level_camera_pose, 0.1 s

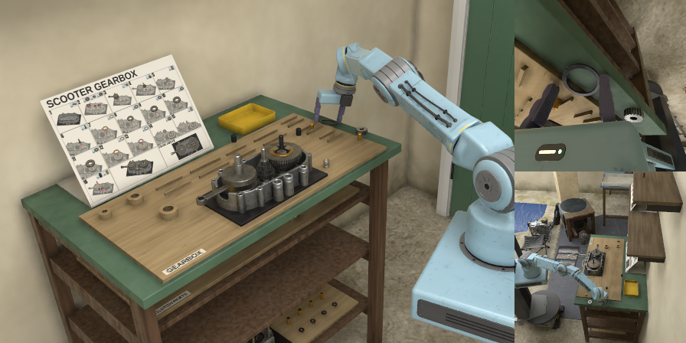R 190 830 1745, -21 98 -1, 96 21 20, 66. Camera 847, -4 50 87, 100 8 0
R547707686479598499596521520066

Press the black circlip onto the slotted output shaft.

R547708686480598499596520521045
